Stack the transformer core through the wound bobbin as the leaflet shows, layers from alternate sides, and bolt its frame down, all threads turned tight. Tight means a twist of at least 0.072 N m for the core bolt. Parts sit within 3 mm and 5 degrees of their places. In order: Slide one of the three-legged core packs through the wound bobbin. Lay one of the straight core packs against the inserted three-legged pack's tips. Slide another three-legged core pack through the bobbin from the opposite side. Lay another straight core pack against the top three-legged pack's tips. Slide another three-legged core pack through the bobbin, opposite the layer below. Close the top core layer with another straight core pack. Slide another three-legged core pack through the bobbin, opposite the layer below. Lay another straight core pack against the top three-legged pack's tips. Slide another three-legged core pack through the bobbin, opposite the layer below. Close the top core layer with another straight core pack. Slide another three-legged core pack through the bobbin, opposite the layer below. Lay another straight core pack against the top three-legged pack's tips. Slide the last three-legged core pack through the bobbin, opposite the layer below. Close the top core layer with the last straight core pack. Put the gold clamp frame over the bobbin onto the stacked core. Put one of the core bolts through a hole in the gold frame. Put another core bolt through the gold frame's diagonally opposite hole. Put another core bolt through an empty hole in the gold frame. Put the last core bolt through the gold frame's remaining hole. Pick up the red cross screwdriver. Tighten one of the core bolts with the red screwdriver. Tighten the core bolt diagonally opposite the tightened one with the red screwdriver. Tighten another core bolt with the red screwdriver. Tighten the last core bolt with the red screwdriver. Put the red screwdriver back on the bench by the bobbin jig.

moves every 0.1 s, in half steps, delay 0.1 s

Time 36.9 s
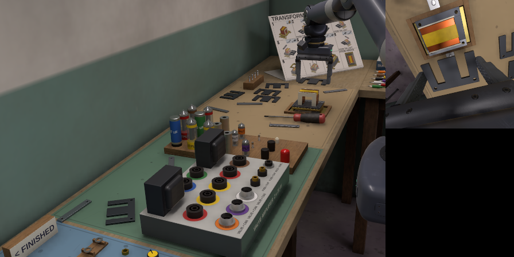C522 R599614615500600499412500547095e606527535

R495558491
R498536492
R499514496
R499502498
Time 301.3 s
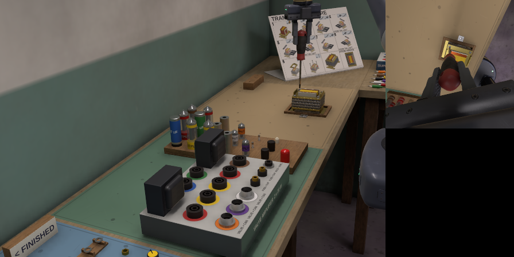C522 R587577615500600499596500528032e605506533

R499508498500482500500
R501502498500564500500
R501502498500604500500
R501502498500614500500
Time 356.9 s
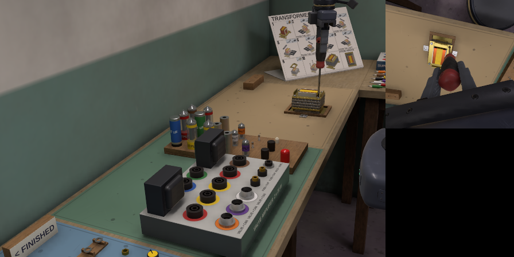C522 R597578591498600500485500401032e612487513

R501502498500578500500
R501502498500550500500
R500502500
hold
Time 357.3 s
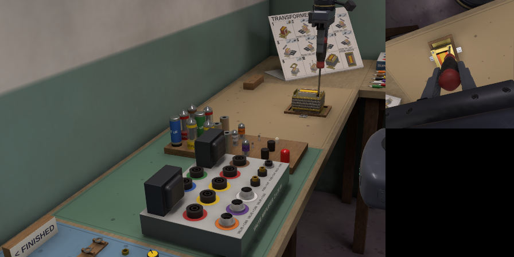C522 R597578590498600501450500413032e612487512

hold
R501502498500536500500
R501502498500570500500
R499502498500582500500
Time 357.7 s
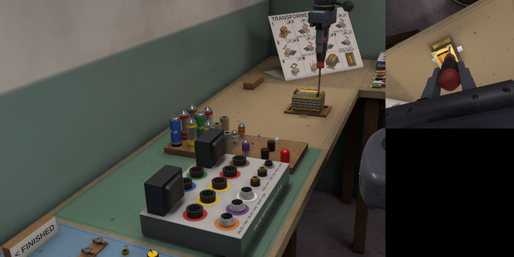C522 R597578590498600501436500423032e612487512

R500502500499580498500
R500502500499550498500
R502502499500520500500
hold
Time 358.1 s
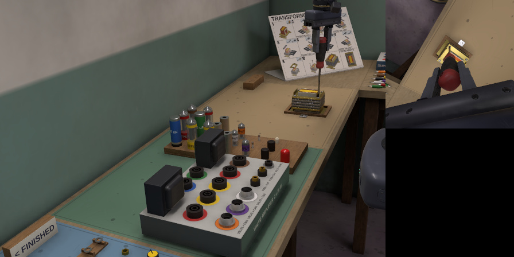C522 R597578590499600501409500459032e611487512

hold
R502492499500492500500
R502486499500476500500
R502488499502440499500
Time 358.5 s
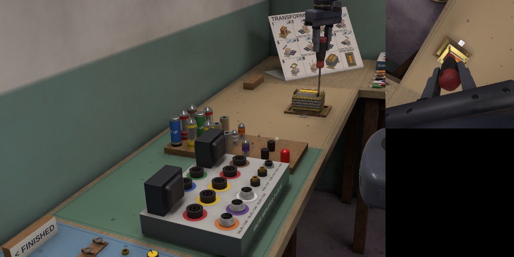C522 R597577590499600501411500455032e611487512

R502496499502406499500
R500500500500390500500
R500500500500386500500
R500500500502386499500
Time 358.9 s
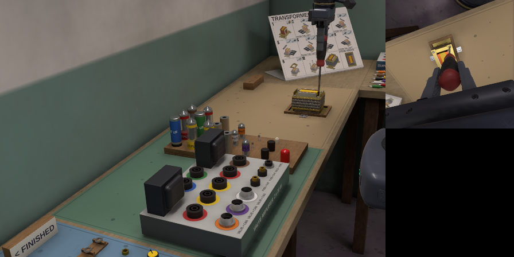C522 R597577591498600500470500405032e612487512

R500500500502386499500
R500506500502386499500
R500510500500400500500
R501508498500480500500
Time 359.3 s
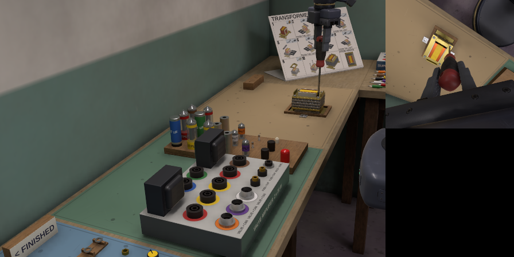C522 R597578591498600500542500409032e612487513

R501504498500566500500
R501502498500606500500
R499502498499606498500
R499502498499568498500
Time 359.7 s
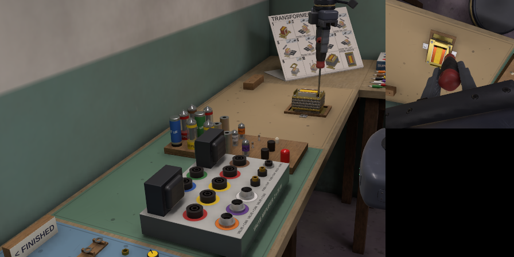C522 R597578591498600500499500400032e612487513

R501502498500526500500
hold
hold
R500502500499538498500
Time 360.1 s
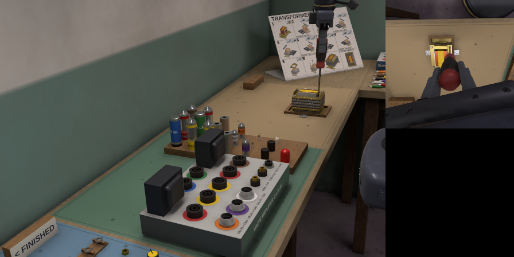C522 R597578591498600501480500402032e612487513

R499502498499572498500
R499502498500584500500
R501502498500580500500
R502502499500552500500
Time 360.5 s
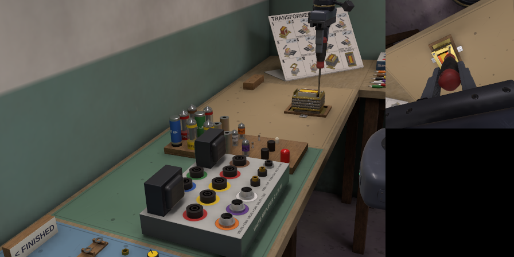C522 R597578590499600501437500423032e611487512

hold
R500502500500506500500
hold
R499502498500508500500
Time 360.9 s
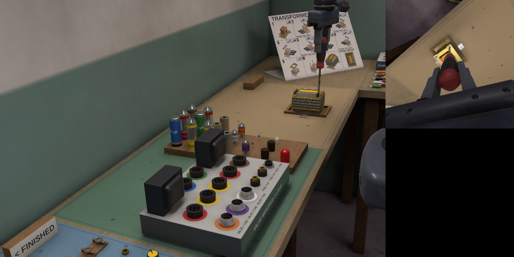C522 R597578590499600501426500433032e611487512

R501502498500538500500
R499502498500562500500
R499502498500548500500
hold
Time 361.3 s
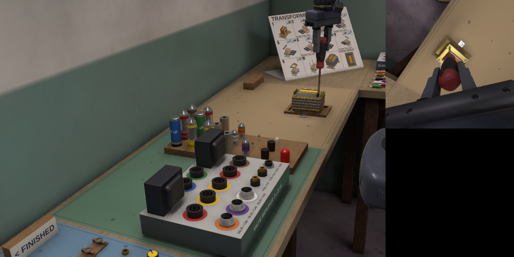C522 R597578590499600502410500456032e611487512

R502502499500506500500
hold
R502500499500502500507
R501490498500494500500
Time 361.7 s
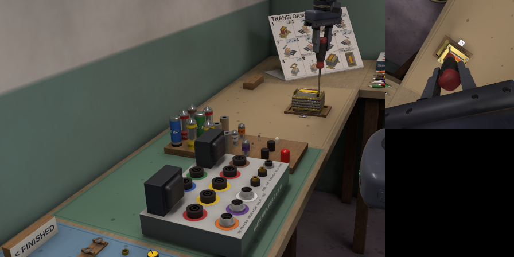C522 R597578590499600502409500459032e611487512

R499476498500482500500
R495462495503466503500
R486462494508454508500
R473488487513456517500
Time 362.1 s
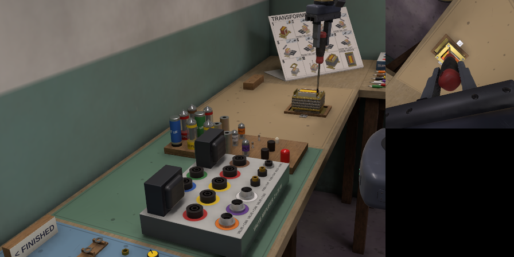C522 R596572590496600504421499439033e612485509

R460520482518464528500
R450544477524468535500
R443556475530470539500
R442560473532472541500
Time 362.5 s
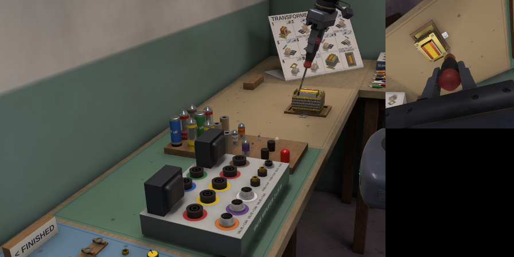C522 R585580585469594516440494420033e614482503

R445560474532474539500
R452564478530480533500
R462566484526484526500
R480564489515492515500
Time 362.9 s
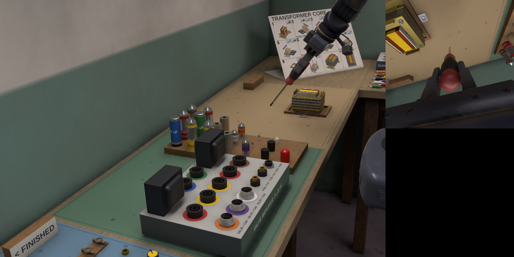C522 R575594580444578527455499411033e614484508

R495558495
R507546494
R518538491
R531542485
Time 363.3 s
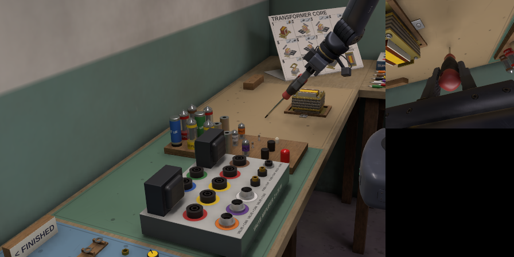C522 R576604579442576528456500410033e615489516

R540558480
R542568478
R536574481
R527576486
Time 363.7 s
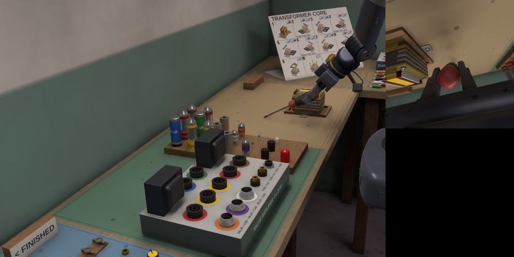C522 R583616575442576528456500410033e618493522

R520570490
R512554492501500498500
R507536496
R503516497
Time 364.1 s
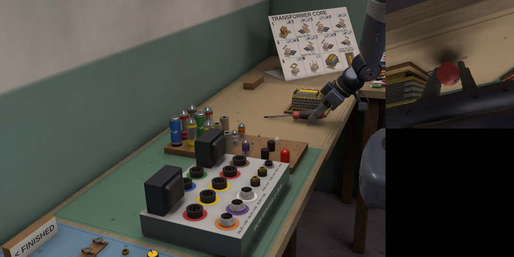C522 R587631573442576529456500410033e621504533

hold
hold
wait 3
R498500501
hold
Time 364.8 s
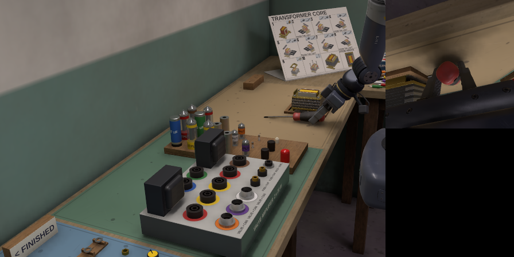C522 R587631573442576529456500410033e621504533

hold
hold
R499500498500500500521
hold
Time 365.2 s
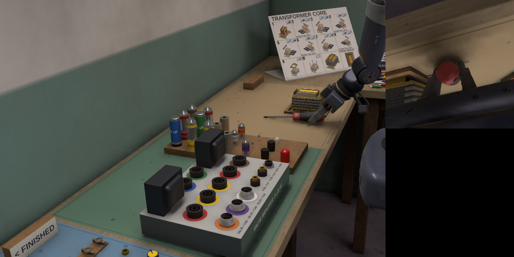C522 R587631573442576529456500410033e621504533

hold
hold
hold
hold
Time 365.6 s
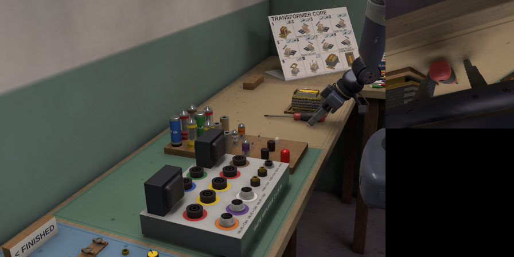C522 R587631573442576528456500410054e621505534

R505494496
R511486495
R520470490497500497500
R531452483495500491500
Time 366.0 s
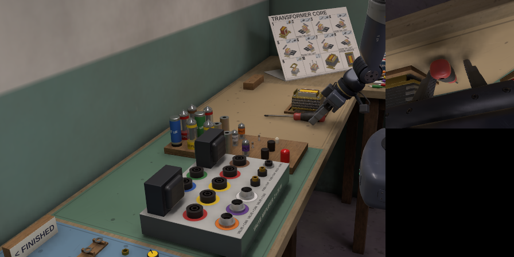C522 R589629572442577528456500410054e623501531

R532446481491498482500
R522452483483498469500
R514458490478500460500
R509462493480500460500
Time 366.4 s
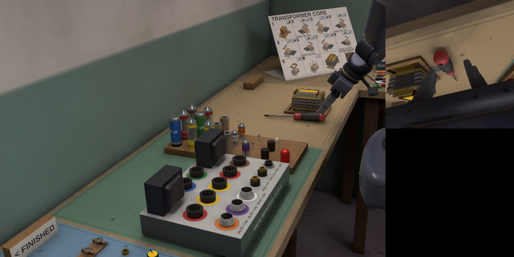C522 R595619569456588520457500410054e619490518

R509464493480500460500
R510464493477500457500
R513464494480502458500
R512470497484502465500
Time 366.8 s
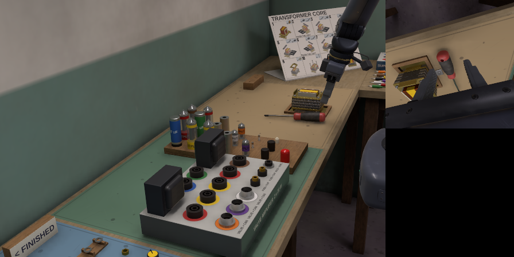C522 R597611568485599507457500410054e612486511

R510478497489502476500
hold
R501498498
hold
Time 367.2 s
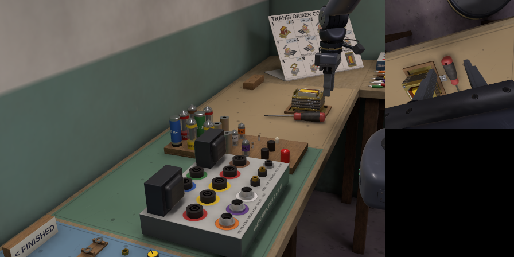C522 R598607568500600501456501410054e610486511

hold
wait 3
R500498500499500498500
hold
hold
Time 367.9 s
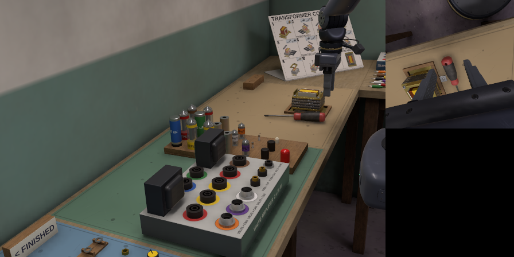C522 R598607568500600500456501410054e610486511

hold
hold
hold
hold
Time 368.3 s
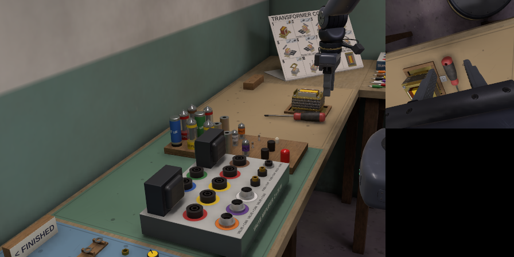C522 R598607568501600500456501410054e610486511

hold
hold
hold
hold
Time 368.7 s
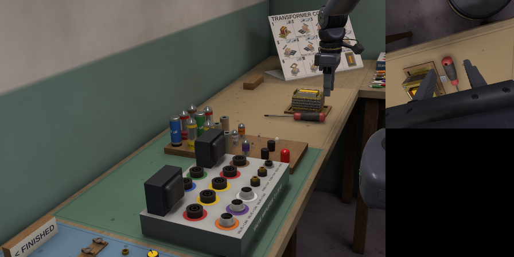C522 R598607568501600500456501410054e610486511

done
